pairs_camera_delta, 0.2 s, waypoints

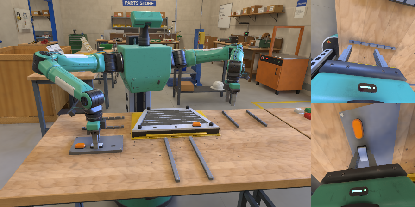R -256 176 934, -1 94 34, -10 -34 93, 27. L 439 -10 1272, -1 94 34, 10 34 -94, 70. Base. Camera 509, 1 -94 -34

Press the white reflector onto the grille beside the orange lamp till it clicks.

R: position x=+1 y=-23 z=-8 rotation rx=-0.1 ry=+0.0 rz=+0.0 grip=-13 | L: position x=+0 y=+0 z=+0 rotation rx=+0.0 ry=+0.0 rz=+0.1 | base forward=+0 left=+0 turn_left=+0.0
